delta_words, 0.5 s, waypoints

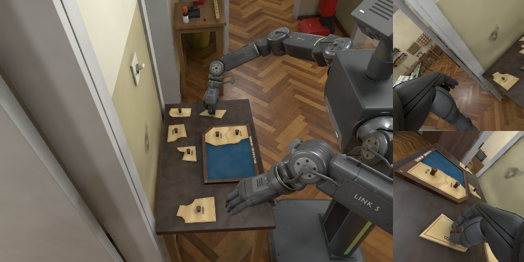R 18 985 1050, 0 100 0, -38 0 -92, 9, tips 13 28 105, 20 50 106, 5 50 106, -8 34 55, -18 33 50. L 87 631 355, 0 100 0, 100 0 -5, 81, tips 13 10 103, 18 -89 104, 3 -90 105, -11 -90 102, -24 -88 86. Base. Camera 1806, -5 73 68, 100 6 0

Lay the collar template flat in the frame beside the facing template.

R left 3 up 40 near 39 cw 11 close 9t500504498i500498500m500499500r500500499l500500499 L right 0 B500500500
